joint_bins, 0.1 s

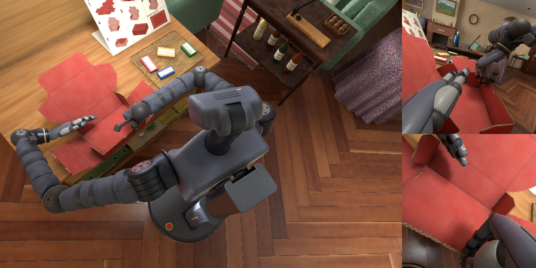R joints 70 -4 -88 99 49 -96 88, 376 148 844, -27 -6 -96, 94 19 -27, 0, tips 14 33 124, 18 46 124, 4 49 123, -12 49 122, -27 49 109. L joints 35 58 -37 64 134 -103 -46, 411 353 868, -63 -53 -56, -52 83 -20, 28, tips 56 -104 74, 27 -143 97, 5 -150 106, -18 -145 97, -40 -123 85. Torso joints 645. Base. Camera -81 271 1917, 24 -32 -91, -52 -84 16

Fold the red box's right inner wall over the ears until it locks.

128 128 128 128 128 128 128 0 128 128 128 128 128 128 128 128 128 128 128 128 128 128 128 124 129 129 131 129 131 127 75 128 128 128 128 128 128 128 128 128 128 128 128 128 128 128 128 128 128 128
